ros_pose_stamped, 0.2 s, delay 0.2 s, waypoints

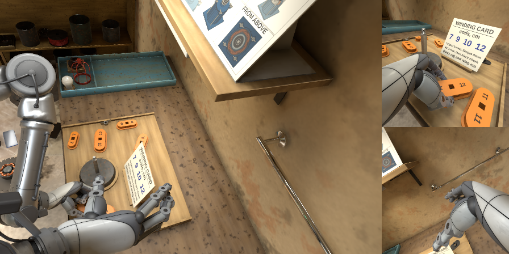R 516 -187 1249, 68 57 -45, 65 -76 2, 104, tips 9 -10 133, 25 112 135, 7 113 135, -11 113 131. L 474 -10 838, 38 -55 -74, -82 -57 0, 24, tips 14 -23 134, 17 -79 135, 7 -47 76, -11 -43 68. Camera 409 -359 1674, 51 39 -76, 75 -64 18
right_pose: {position: {x: 0.5158, y: -0.1870, z: 1.2486}, orientation: {x: -0.798, y: -0.300, z: -0.493, w: 0.175}}
right_gripper: {position: 0.1037}
right_thumb: {thumb_x: 0.0088, thumb_y: -0.0099, thumb_z: 0.1331}
right_index: {index_x: 0.0249, index_y: 0.1122, index_z: 0.1349}
right_middle: {middle_x: 0.0065, middle_y: 0.1127, middle_z: 0.1353}
right_ring: {ring_x: -0.0114, ring_y: 0.1131, ring_z: 0.1314}
left_pose: {position: {x: 0.4744, y: -0.0096, z: 0.8377}, orientation: {x: 0.827, y: -0.434, z: 0.317, w: 0.165}}
left_gripper: {position: 0.0239}
left_thumb: {thumb_x: 0.0140, thumb_y: -0.0227, thumb_z: 0.1338}
left_index: {index_x: 0.0168, index_y: -0.0787, index_z: 0.1351}
left_middle: {middle_x: 0.0070, middle_y: -0.0470, middle_z: 0.0757}
left_ring: {ring_x: -0.0105, ring_y: -0.0432, ring_z: 0.0676}

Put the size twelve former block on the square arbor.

right_pose: {position: {x: 0.5156, y: -0.1868, z: 1.2487}, orientation: {x: -0.798, y: -0.300, z: -0.494, w: 0.174}}
left_pose: {position: {x: 0.4749, y: -0.0095, z: 0.8930}, orientation: {x: 0.794, y: -0.491, z: 0.305, w: 0.190}}
left_gripper: {position: 0.0091}
left_thumb: {thumb_x: 0.0160, thumb_y: -0.0500, thumb_z: 0.1269}
left_index: {index_x: 0.0196, index_y: -0.0518, index_z: 0.1282}
left_middle: {middle_x: 0.0071, middle_y: -0.0470, middle_z: 0.0708}
left_ring: {ring_x: -0.0105, ring_y: -0.0442, ring_z: 0.0625}
